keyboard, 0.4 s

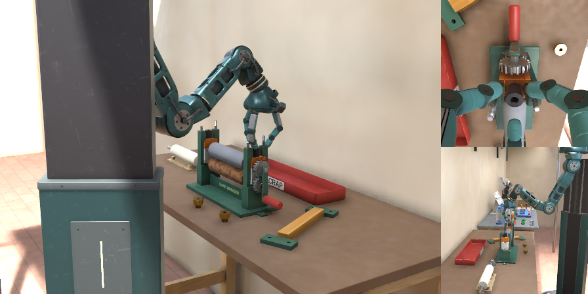R 112 360 1551, -4 100 6, -100 -4 -3, 44, tips 0 -25 153, 22 13 152, -35 20 152. Base. Camera 574, 0 24 97, 100 -1 0

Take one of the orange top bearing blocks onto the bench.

> f35
